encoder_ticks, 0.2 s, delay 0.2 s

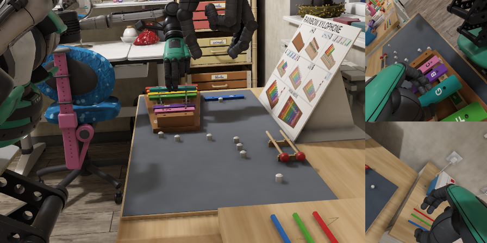R joints 126 71 -65 118 86 -97 46, 505 -261 299, 0 0 -100, 100 0 0, 36, tips 15 21 124, 24 73 125, 6 72 125, -10 40 66, -21 39 60. L joints 93 90 -69 92 128 -92 -87, 449 425 94, 0 -1 -100, 2 100 -1, 23, tips 16 -28 124, 24 -66 125, 6 -66 125, -10 -42 56, -22 -42 51. Torso joints 87. Camera 434 -939 403, 3 96 -29, 100 -4 -5
3479,2852,1314,3391,3024,941,2566,36,15,21,124,24,73,125,6,72,125,-10,40,66,-21,39,60,3102,3077,1265,3098,3505,1002,1054,23,16,-28,124,24,-66,125,6,-66,125,-10,-42,56,-22,-42,51,87

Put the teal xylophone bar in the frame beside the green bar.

3479,2852,1314,3391,3024,940,2566,36,15,22,124,24,72,125,6,72,125,-10,40,66,-21,40,60,3085,3072,1255,3076,3497,1008,1023,9,16,-40,121,23,-60,124,5,-59,122,-10,-43,55,-21,-42,51,87
